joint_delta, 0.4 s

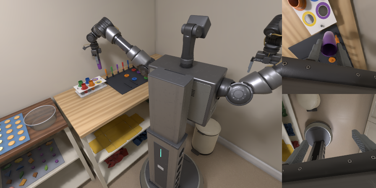R joints -31 140 54 119 -75 40 160, 427 -310 271, 0 0 -100, 0 -100 0, 110. L joints 16 131 -70 72 -54 52 8, 78 822 219, 0 0 -100, 76 65 0, 35. Torso joints 686. Base. Camera -635 -289 754, 60 54 -59, 63 -77 -7

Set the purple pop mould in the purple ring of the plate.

R500500500499500499500500 L594457368467539466450494 B500500500
